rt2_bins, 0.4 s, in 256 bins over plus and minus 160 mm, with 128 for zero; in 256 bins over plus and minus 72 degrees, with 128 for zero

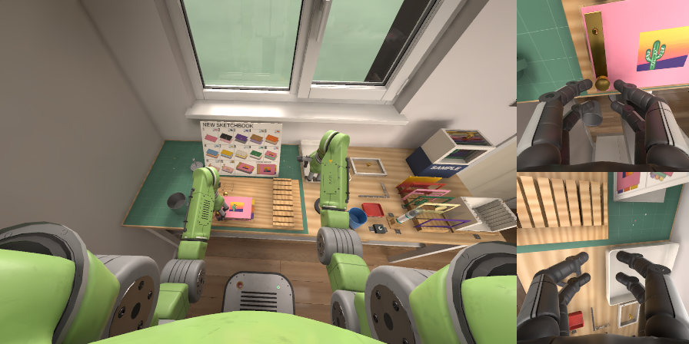R 574 -215 188, 25 4 -97, 97 -1 25, 39, tips 19 -28 147, 18 28 147, -18 28 147, -18 -28 147. L 396 210 72, -14 3 -99, -16 -99 -1, 30, tips 19 23 147, 18 -23 147, -18 -20 146, -18 21 146. Base. Head 2 55. Camera 106 3 834, 58 2 -82, 4 -100 0

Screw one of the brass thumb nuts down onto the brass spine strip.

0 128 128 128 128 128 128 175 128 128 128 128 128 128 128 128 128 128 128 128 129 121 132 127 128 189 195 128 128 128 128 128 128 128 128 128 128 128 128 128 128 128 128 128
